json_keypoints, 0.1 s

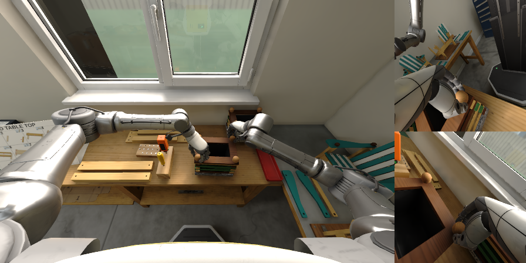R 605 -208 188, -1 0 -100, 91 42 -1, 24, tips 15 31 134, 25 72 135, 6 71 135, -11 68 132. L 482 -4 188, 1 1 -100, 58 82 1, 24, tips 15 -31 134, 25 -71 135, 6 -71 135, -11 -68 131. Base. Head 0 49. Camera 134 -2 787, 66 0 -75, 0 -100 0
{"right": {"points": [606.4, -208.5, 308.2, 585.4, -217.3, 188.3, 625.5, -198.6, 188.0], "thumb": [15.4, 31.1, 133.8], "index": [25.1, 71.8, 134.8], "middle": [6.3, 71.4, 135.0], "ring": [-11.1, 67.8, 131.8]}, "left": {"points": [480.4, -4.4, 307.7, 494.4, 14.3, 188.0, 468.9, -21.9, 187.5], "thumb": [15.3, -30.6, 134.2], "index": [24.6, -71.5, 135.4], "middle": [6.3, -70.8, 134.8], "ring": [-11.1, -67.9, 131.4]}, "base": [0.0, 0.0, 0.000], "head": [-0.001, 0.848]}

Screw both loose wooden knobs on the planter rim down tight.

{"right": {"points": [606.1, -207.4, 308.8, 585.0, -215.3, 188.8, 627.1, -198.3, 188.9], "thumb": [15.5, 30.8, 133.6], "index": [24.7, 72.8, 134.9], "middle": [6.3, 72.3, 134.9], "ring": [-11.1, 68.8, 131.8]}, "left": {"points": [480.9, -4.5, 308.7, 495.1, 13.2, 188.7, 466.8, -22.9, 188.8], "thumb": [15.3, -29.8, 133.9], "index": [24.6, -72.0, 135.1], "middle": [6.3, -72.1, 134.7], "ring": [-11.1, -68.9, 131.4]}, "head": [-0.004, 0.848]}
